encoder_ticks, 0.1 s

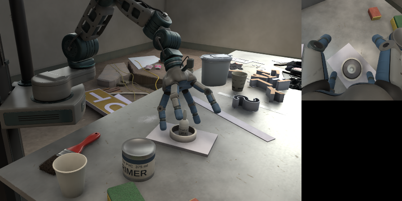R joints -48 88 30 97 25 17 158, 502 -323 88, 14 -63 -76, -80 37 -46, 155, tips 0 -87 158, 86 0 157, 0 87 158, -87 0 158. Torso joints 466. Camera 248 -1027 450, 18 91 -39, 98 -18 2
1500,3044,2385,3157,2329,2245,3848,155,0,-87,158,86,0,157,0,87,158,-87,0,158,466

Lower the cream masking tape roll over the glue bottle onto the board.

1461,3047,2320,3185,2365,2271,3849,155,0,-87,158,87,0,157,0,87,158,-87,0,158,466
